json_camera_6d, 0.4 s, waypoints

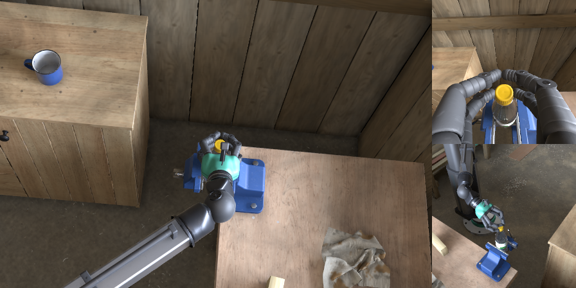R 12 -8 1665, 2 -61 80, 99 9 5, 0, tips 18 -10 143, 18 4 140, -18 20 146, -18 -21 146. Camera 2679, 7 -41 -91
{"arm": {"position": [0.012, -0.008, 1.665], "rotation": [0.099, -0.790, -0.605, 0.995, 0.089, 0.047], "gripper": 0.000, "thumb": [0.018, -0.010, 0.143], "index": [0.018, 0.004, 0.140], "middle": [-0.018, 0.020, 0.146], "ring": [-0.018, -0.021, 0.146]}}

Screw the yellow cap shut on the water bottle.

{"arm": {"position": [0.013, -0.007, 1.665], "rotation": [0.296, -0.733, -0.613, 0.872, 0.468, -0.139], "gripper": 0.000, "thumb": [0.018, -0.010, 0.142], "index": [0.018, 0.003, 0.140], "middle": [-0.018, 0.002, 0.139], "ring": [-0.018, -0.003, 0.139]}}
